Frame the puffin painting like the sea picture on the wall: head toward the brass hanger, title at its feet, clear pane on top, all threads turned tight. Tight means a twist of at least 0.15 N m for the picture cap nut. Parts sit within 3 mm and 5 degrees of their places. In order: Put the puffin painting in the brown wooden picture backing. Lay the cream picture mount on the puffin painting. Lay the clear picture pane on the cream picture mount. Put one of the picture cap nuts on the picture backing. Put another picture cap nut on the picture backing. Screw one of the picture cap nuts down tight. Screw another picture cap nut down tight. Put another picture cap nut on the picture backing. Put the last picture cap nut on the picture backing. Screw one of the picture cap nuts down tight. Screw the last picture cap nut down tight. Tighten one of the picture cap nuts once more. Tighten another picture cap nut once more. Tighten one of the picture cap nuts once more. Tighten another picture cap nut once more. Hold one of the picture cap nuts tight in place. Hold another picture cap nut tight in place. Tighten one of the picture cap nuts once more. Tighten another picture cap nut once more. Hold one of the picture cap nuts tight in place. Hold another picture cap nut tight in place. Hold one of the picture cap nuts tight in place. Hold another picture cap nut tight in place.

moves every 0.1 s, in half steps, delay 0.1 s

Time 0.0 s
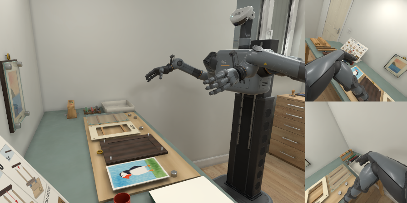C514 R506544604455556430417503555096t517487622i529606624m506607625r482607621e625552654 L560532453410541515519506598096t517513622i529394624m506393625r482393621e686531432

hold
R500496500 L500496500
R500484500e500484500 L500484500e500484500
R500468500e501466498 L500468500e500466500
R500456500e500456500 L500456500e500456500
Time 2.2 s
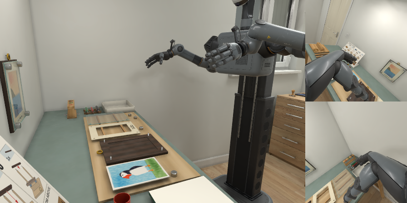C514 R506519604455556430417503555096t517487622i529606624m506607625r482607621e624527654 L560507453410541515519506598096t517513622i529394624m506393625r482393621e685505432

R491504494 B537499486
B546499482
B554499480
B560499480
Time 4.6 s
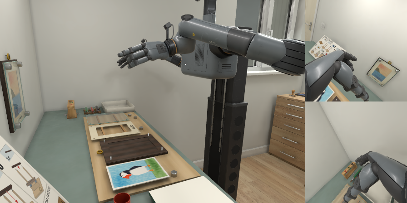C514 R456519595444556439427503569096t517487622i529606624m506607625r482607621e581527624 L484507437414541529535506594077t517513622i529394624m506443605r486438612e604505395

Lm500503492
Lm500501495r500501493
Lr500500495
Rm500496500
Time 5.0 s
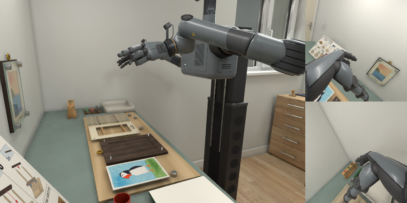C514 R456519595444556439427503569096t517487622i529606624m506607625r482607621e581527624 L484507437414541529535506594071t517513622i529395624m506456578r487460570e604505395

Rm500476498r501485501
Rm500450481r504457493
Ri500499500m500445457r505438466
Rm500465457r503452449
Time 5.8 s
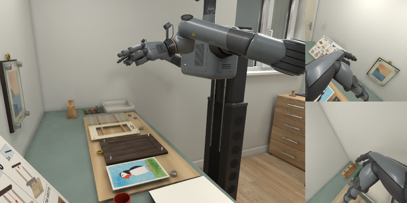C514 R456519595444556439427503569071t517487622i529605624m506544579r487540571e581527624 L484507437414541529535506594071t517513622i529395624m506456575r487460566e604505395

L500500502
L501504506504502499500
L502510511511504496500e502498500
L500516516516504493500e497492497
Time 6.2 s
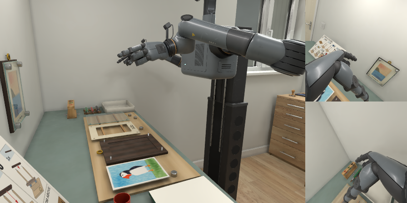C514 R456519595444556439427503569071t517487622i529605624m506544575r487540567e581527624 L484507438414541531535504593071t517513622i529395624m506456575r487460566e604506395

L503522525520506492500e497492497
L503526531526508491500e500496498
L506528538533510489500e498492500
L509528543538510484500e497490497
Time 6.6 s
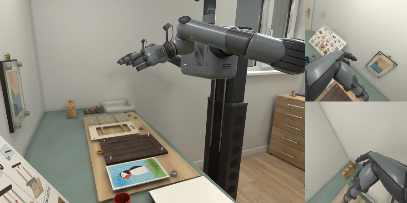C514 R456519595444556439427503569071t517487622i529605624m506544575r487540567e581527624 L484512443418540541539488591071t517513622i529395624m506456575r487460566e603505395

L513528546545508481500e494488499
L514528550551506480500e497488497
L515524552556504479500e497488497
L515520552560502476500e495488497
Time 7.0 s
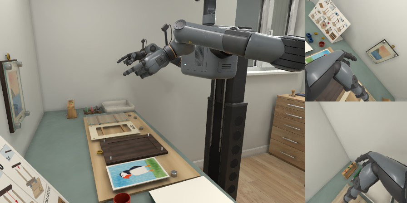C514 R456519595444556439427503569071t517487622i529605624m506544575r487540567e581527624 L487518454426534558541453578071t517513622i529395624m506456575r487460566e602502394

L516512550565498473500e495486497
L516504547570494470500e498486498
L514498540575488467500e496482499
L507492532578484464500e497484497
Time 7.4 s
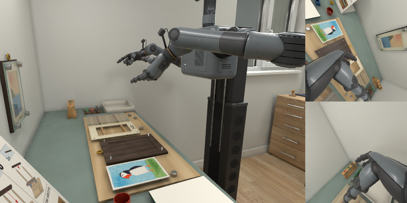C514 R456519595444556439427503569071t517487622i529605624m506544575r487540567e581527624 L491520466430516570526415545071t517513622i529395624m506456575r487460566e601500394

L499484524580478462500e497484497
L491480512580472460500e498484498
L482480498581468456500e497482497
L475480482584462455500e498488500
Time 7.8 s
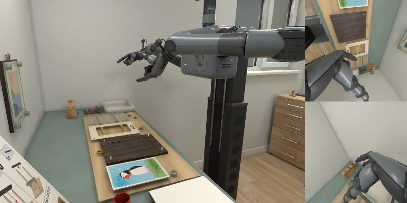C514 R456519595444556439427503569071t517487622i529605624m506544575r487540567e581527624 L490516471420497560495401488071t517513622i529395624m506456575r487460566e600496393

L466482468584456455500e498486500
L461490453582452452500e498486500
L456498437580448452500e500484498
L453508422578444452500e500484498
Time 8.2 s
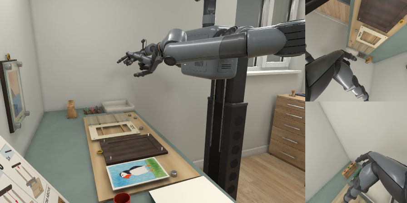C514 R456519595444556439427503569071t517487622i529605624m506544575r487540567e581527624 L483513463404501529478435428071t517513622i529395624m506456575r487460566e600492393

L456520411578440452500e504484499
L462530402576438453500e506484499
L470540393574436453500e503484503
L479550389571434454500e506486499
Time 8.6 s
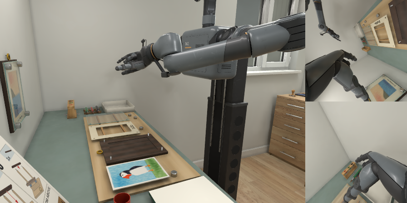C514 R456519595444556439427503569071t517487622i529605624m506544575r487540567e581527624 L474517446404527498498486401071t517513622i529395624m506456575r487460566e600488393

L490560387567434457500e506490501
L502566388564434459500
L511568392560432460500
L523568396555434463500
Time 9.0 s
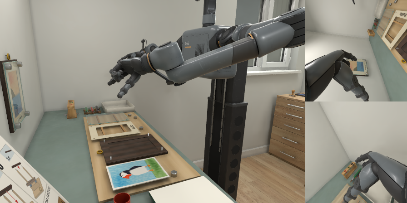C514 R456519595444556439427503569071t517487622i529605624m506544575r487540567e581527624 L471532417431570480555532423071t517513622i529395624m506456575r487460566e601485393

L533568405552436466500
L542568413550438468500e510492502
L546564422545442471500e510494502
L549560435540446474500e508494502
